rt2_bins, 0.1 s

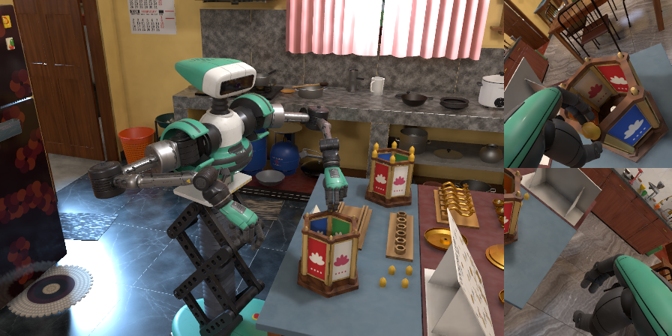R 397 -400 331, 0 0 -100, 96 26 0, 34, tips 15 22 124, 24 71 125, 6 71 125, -10 40 66, -21 39 60. L 446 75 244, 1 -4 -100, -64 77 -4, 32, tips 15 -24 124, 23 -70 126, 6 -70 125, -10 -40 66, -21 -39 59. Base. Camera 1003 -1281 1031, -50 76 -40, 84 54 -2

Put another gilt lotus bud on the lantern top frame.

0 128 128 128 128 128 128 163 128 128 128 128 128 128 128 128 128 128 128 128 128 128 128 128 128 131 128 128 128 167 128 129 127 128 127 128 128 127 128 128 128 128 128 128 128 128 128 128
